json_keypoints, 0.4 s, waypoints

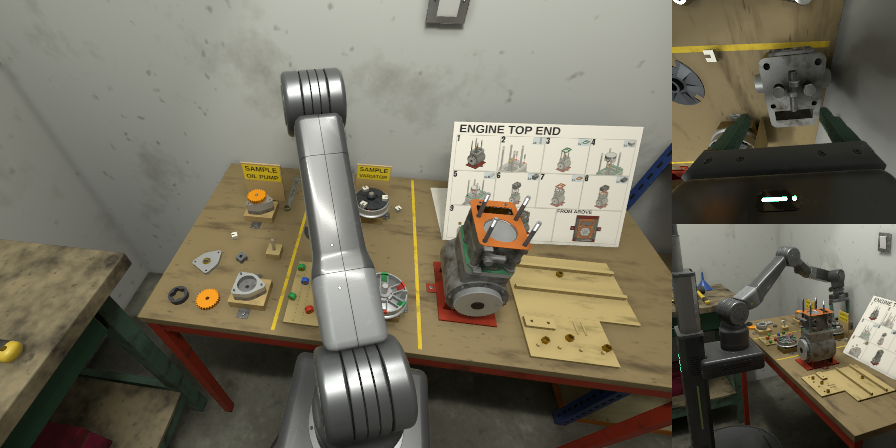R 751 138 911, 1 -19 -98, 100 7 0, 101. Base. Head 9 46. Camera -87 13 1517, 69 10 -72, 15 -99 0
{"arm": {"points": [748.8, 160.6, 1029.0, 690.2, 133.5, 911.2, 810.9, 142.1, 911.3]}, "base": [0.0, 0.0, 0.000], "head": [0.151, 0.800]}

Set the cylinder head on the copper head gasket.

{"arm": {"points": [764.7, 185.2, 985.3, 707.5, 135.9, 874.1, 828.2, 144.4, 874.1]}, "head": [0.148, 0.798]}
